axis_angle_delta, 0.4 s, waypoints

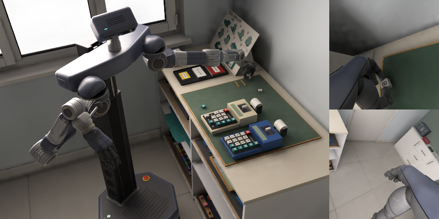R 277 -363 320, 1 0 -100, 100 1 1, 96, tips 15 -12 123, 21 106 124, 4 106 125, -13 107 122, -28 104 102. L 308 825 21, 0 -1 -100, -16 -99 0, 8, tips 18 -30 107, 18 -61 109, 7 -43 71, -10 -40 64, -21 -39 57. Base. Camera 1175 -1051 1406, -50 60 -62, 80 60 -7

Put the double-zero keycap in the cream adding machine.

right position: 0.0 -0.1 0.0; rotation: 0.16 0.69 -0.71 0.5
left position: 0.6 -5.8 3.0; rotation: 0.00 0.00 1.00 17.1; gripper: 0.0; thumb: 0.1 -0.7 -0.4; index: 0.2 0.8 -0.4; middle: 0.0 0.0 -0.5; ring: 0.0 0.0 -0.5; little: 0.1 0.0 -0.3
base: 0.1 0.0 0.0
